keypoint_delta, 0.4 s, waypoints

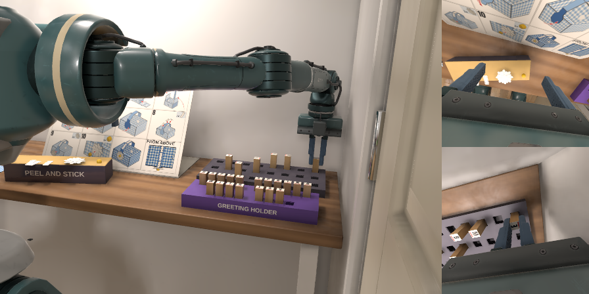R 265 300 1004, 0 100 1, 97 0 -25, 15. L -321 204 988, 0 100 -1, 97 0 -24, 110. Base. Camera 353, 1 26 97, 100 -3 0

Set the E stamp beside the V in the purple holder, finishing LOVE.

R500479500515499496485499503 L500500499500501502500500502 B500500500
